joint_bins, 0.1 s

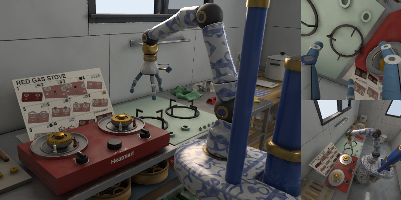R joints 1 16 -3 99 0 65 -94, 494 -26 182, 0 -1 -100, 0 100 -1, 142, tips 0 -82 146, 72 41 147, -71 41 146. Torso joints 464. Base. Camera -426 924 576, 66 -69 -31, -71 -70 4

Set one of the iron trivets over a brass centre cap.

127 128 126 128 129 128 139 255 128 128 128 128 128 128 128 128 128 128 128 128 128
